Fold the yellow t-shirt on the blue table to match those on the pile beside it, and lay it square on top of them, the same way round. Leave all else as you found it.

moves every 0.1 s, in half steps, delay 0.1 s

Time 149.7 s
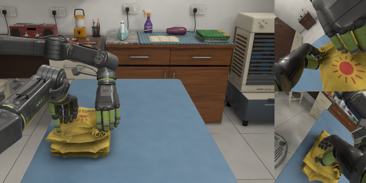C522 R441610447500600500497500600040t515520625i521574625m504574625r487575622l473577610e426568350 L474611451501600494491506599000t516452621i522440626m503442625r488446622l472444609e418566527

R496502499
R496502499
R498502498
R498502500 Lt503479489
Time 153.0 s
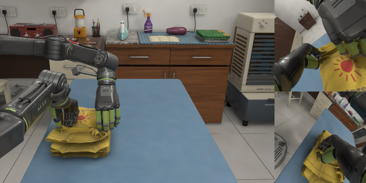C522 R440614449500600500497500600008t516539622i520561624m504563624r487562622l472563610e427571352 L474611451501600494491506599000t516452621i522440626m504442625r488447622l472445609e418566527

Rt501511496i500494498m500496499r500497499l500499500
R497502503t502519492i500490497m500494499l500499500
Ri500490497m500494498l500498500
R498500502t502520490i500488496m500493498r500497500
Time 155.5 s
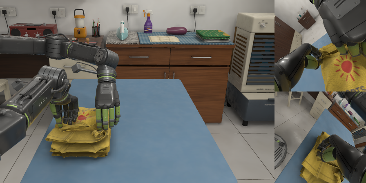C522 R440611450500600500497500600001t517542622i521559625m505557625r488554622l473555610e427569353 L474609450500600496491504599000t516452621i522440626m504442625r488447622l472445609e419564526

R498488492 L498488492504500499500
R499488488 L498488490
R499490486 L497490488502500500500
R499492488 L499492488502500502500m501508497
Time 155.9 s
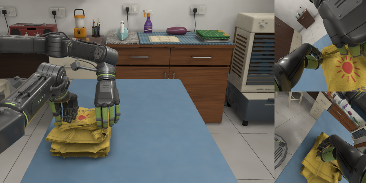C522 R440609449500600500497500600001t517542622i521559625m505558625r488554622l473555610e427568352 L474607449501600498491502600000t516452621i522440626m504442625r488447622l472445609e420562525

R499492488 L499494488
R498492490 L500494490502500500500
R499494494 L499496494
hold
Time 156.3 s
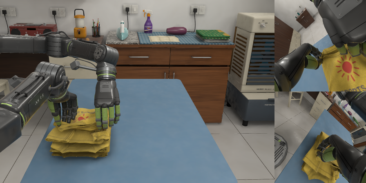C522 R441607446500600500497500600001t517542622i521559625m505558625r488554622l473555610e426568350 L474606446500600500491500600000t516452621i522440626m504442625r488447622l472445609e421561522

R498498498
hold
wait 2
R500498498 L497496497
R499498494 L499496494
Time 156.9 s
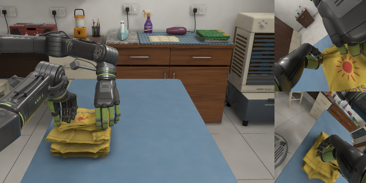C522 R440607446500600500497500600001t517542622i521559625m505558625r488554622l473555610e426568349 L474606446500600500491500600000t516452621i522440626m504442625r488447622l472445609e421561522

R498498492 L498496492
R498498490 L500498492
R500498490 L500498490
R500498490 L499498488
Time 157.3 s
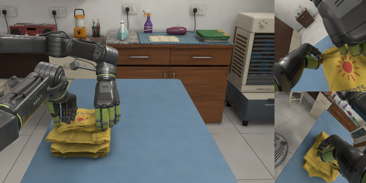C522 R441607444500600500497500600001t517542622i521559625m505558625r488553622l473555610e426568348 L474606445500600500491500600000t516452621i522440626m504442625r488447622l472445609e422561521

R499498488 L497496486
R499498486 L497496486
R499498486 L499498488
R499498488 L499498488
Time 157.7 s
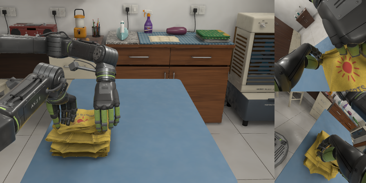C522 R441607441500600500497500600001t517542622i521559625m505558625r488553622l473555610e425568346 L474605442500600500491500600000t516452621i522440626m504442625r488447622l472445609e422561519

R499498488 L499500488
R499500488 L499500488
R499502488 L497500488
R498502490 L498502490
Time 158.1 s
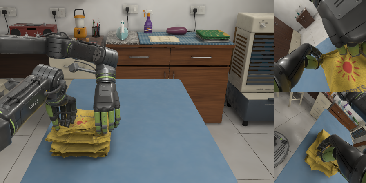C522 R441607439500600500497500600001t517542622i521559625m505558625r488553622l473555610e423568343 L474606439500600500491500600000t516452621i522440626m504442625r488447622l472445609e423561517

R498502490 L498502490
R498502492 L498502492
R499502494 L498502492
R499500494
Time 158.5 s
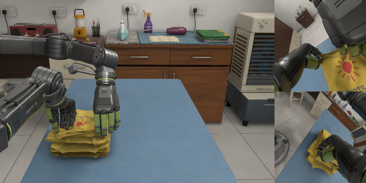C522 R441608437500600500497500600001t517542622i521559625m505558625r488553622l473555610e422568342 L474607437500600500491500600000t516452621i522440626m504442625r488447622l472445609e424562515

L498500498
hold
L498498500
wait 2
R498502500 L498500500
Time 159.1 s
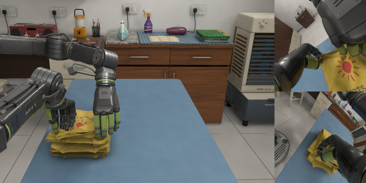C522 R441608436500600500497500600001t517542622i521559625m505558625r488553622l473555610e422568341 L474607436500600500491500600000t516452621i522440626m504442625r488447622l472445609e424562515

R498504502 L498502500
R498506502 L498506502
R498508502 L498508502
R498508502 L499508504
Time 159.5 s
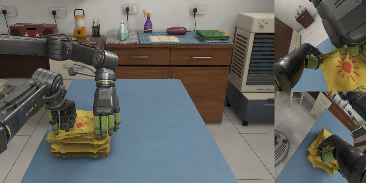C522 R441609436500600500497500600001t517542622i521559625m505558625r488553622l473555610e422569341 L474608437500600500491500600000t516452621i522440626m504442625r488447622l472445609e424562515

R498508502 L498508502e500498500
R498506502 L498506502
R498504502 L498504502
R498502498t501518492i499487495m500494497r500501500l500502500 L498502498t502487494i499515495m500506498r500498500l500498500
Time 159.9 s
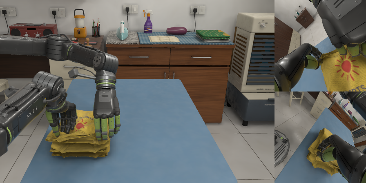C522 R442611437500600500497500600001t517542622i521559625m505557625r488553622l473555610e422570342 L475610437500600500491500600000t516452621i522440626m504442625r488447622l472445609e424562515

R499500494t499501499i500497499m500501500r500507500l500506500 L499498494t500504500i499505498m500499499r500493500l500494500
R498498492t498490502i500504500m500505500r500507499l500505499 L498496492t499516503i499498499m500495500r500490500l500491500
R499496494t498488502i500505500m500506500r500509500l500506499 L499496494t499517503l501493500
R499496494t498486501i500508500m499507500r500508500l500507500 L499498494t499519503i500492500m500493501r500492500l500492500
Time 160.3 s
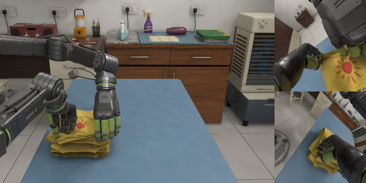C522 R442612436500600500497500600006t516539623i521559625m504560625r488559622l473560609e421570341 L475610436500600500491500600001t516457622i521441625m504441625r488441621l472440609e424563514

R499496494r500506500l500509500 L499498494t500510501m500495500r500494500l500493500
R499498494t500495500i500505500m500505500r500505500l500508500 L499496494i500494500m500495500r500495500l500494500
R499498494t501496500i500505500m500505500r500506500l500507500 L499496494t500504500i500495501m500495500r500495500l500494500
L499496494m500496500r500496500
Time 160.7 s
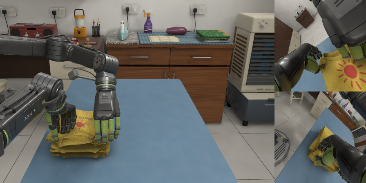C522 R442612434500600500497500600027t514525624i521567625m504567625r488567621l473569609e421570340 L475610435500600500491500600026t515474624i521433625m504433625r488433621l472431609e424563513

R497496497t500496500i500505500m500505500r500505500l500505500 Lt500505500i500495500m500495500r500495500l500495500
R499496494m500503500 L499498496
R499498494t500496500i500504500m500504500r500504500l500504500 L499498494t500504500i500495500m500496500r500496500l500496500
R499498496 L497496495t500503500i500497500m500497500r500497500
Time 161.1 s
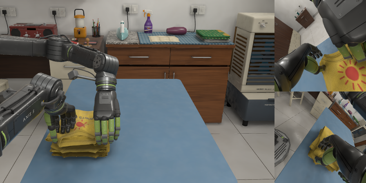C522 R442611433500600500497500600036t515522624i521573625m504573625r488573622l473575609e420570339 L475610434500600500491500600036t515479624i521428625m504428625r488427622l472425609e425563512

R497496497 L497496497
hold
R498498500
hold
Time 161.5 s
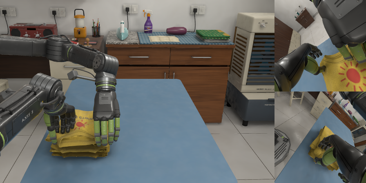C522 R442611432500600500497500600041t515519624i521575625m504575625r488576622l473577609e420570338 L475610433500600500491500600042t515481624i521425625m504425625r488424622l472423609e425562511

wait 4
R498498502
hold
hold
hold
R498490500 L498490500
R496482501 L500480500
R496476501e504484499 L500472500
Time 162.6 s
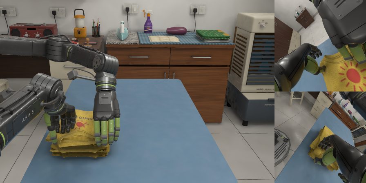C522 R442611432500600500497500600041t515519624i521575625m504575625r488576622l473577609e420570338 L475609433500600500491500600042t515481624i521425625m504425625r488424622l472423609e425562511

R496474501 L500466500
R496470499 L500462500
R494466499 L502460502
R492464500 L505458505
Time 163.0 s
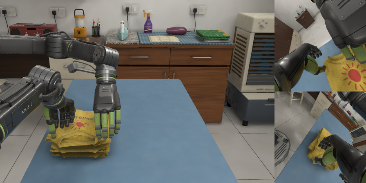C522 R441605432500600500497500600041t515519624i521575625m504575625r488576622l473577609e420566338 L475603432500600500491500600042t515481624i521425625m504425625r488424622l472423609e425559511

R488464501 L508458506
R485466499 L512460508
R484468500 L514462509e506474488
R482472500 L514466509
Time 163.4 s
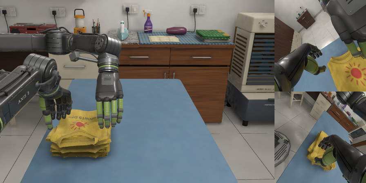C522 R439598432500600500498500600041t515519624i521575625m504575625r488576622l473577609e421563338 L478594433500600500491500600042t515481624i521425625m504425625r488424622l472423609e426555510

R482474500 L514468509
R484478500 L512474509
R485484499 L510480508
hold
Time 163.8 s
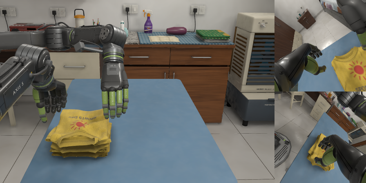C522 R436592432500600500498500600041t515519624i521575625m504575625r488576622l473577609e421561337 L481588435500600500491500600042t515481624i521425625m504425625r488424622l472423609e426551508

R496496501 L500494502
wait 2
Rt500499500
Rt500496501i499505501m500496498r500499500
Rt500487502i498515502m501481487r500486494l501494499
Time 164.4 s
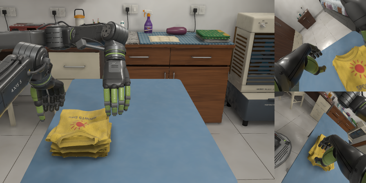C522 R435592432500600500498500600041t515519624i521575625m504575625r488576622l473577609e421560337 L482586436500600500491500600042t515481624i521425625m504425625r488424622l472423609e427550507

Rt500478501i496520501m501473471r501468475l504476491
Rt500475498i495524497m502475457r502467456l506462470
Rt500482497m501487468r501482458l504470456
Rr501495474l501488464
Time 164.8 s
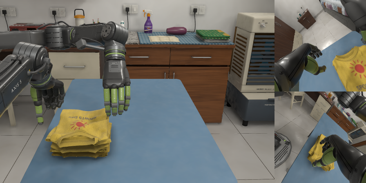C522 R435592432500600500498500600059t515497625i517597626m505547595r489544596l477551598e421560337 L482586436500600500491500600042t515481624i521425625m504425625r488424622l472423609e427550507

Rm501499494l500499484
Rm500500495r500500498l501500497
Rr500501496l500501497
Rl500501497
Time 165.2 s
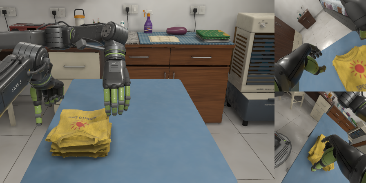C522 R435592432500600500498500600071t515488623i515605624m506543576r490540570l478538563e421560337 L482586436500600500491500600042t515481624i521425625m504425625r488424622l472423609e427550507

Rr500500498l500501497
Rr500500499
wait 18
R495500505500500498500t501505501i500490502
R492504508499500496500t501511501i500482502
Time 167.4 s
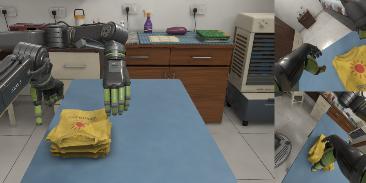C522 R435592432500600500498500600071t515488623i515605624m506543574r490540566l478539560e421560337 L482586436500600500491500600042t515481624i521425625m504425625r488424622l472423609e427550507

R490506509499500496500t500513501i500483501
R490506509501500496500t500513500i500488500
R488510511501500494500t500512500i500488500
R486512511501500494500t500513500i500488500e500500502
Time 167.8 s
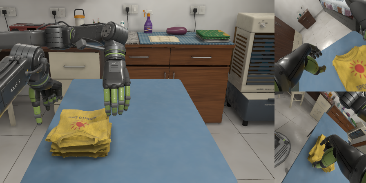C522 R434593434503600500498500600048t515502624i515586625m506543574r490540566l478539560e421561338 L482586436500600500491500600042t515481624i521425625m504425625r488424622l472423609e427550507

R486514511500500492500t500513500i500488500e501502504
R488516511500498492500t500511500i500495500e503502503
R487520513500498492500t500509500i500495500e503508505
R487518513500500492500t500500499i500496500
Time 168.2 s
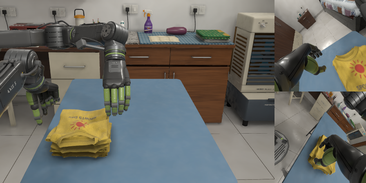C522 R432597436508600500497500600026t515517624i515573625m506543574r490540566l478539560e422561338 L482587436500600500491500600042t515481624i521425625m504425625r488424622l472423609e427550507

R487520513500500490500t500509498i501485497m500500498r500500498l501500498
R486524511500498490500t500503500i500498500m500501500r500500499l501500500
R488522511502498491500m500500501
R490522510503500493500t500504500i500498500m500500501
